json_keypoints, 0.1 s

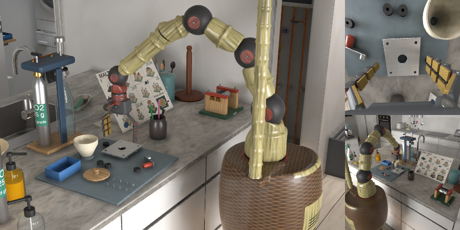R 617 190 77, 0 -1 -100, 99 11 -1, 128. Base. Camera -794 1714 990, 56 -75 -36, -80 -60 0
{"arm": {"points": [617.8, 190.8, 197.2, 543.5, 181.6, 77.6, 691.0, 198.5, 76.9]}, "base": [0.0, 0.0, 0.000]}

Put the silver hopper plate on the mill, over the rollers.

{"arm": {"points": [617.0, 190.3, 173.4, 543.3, 181.4, 53.5, 690.8, 198.2, 53.4]}}
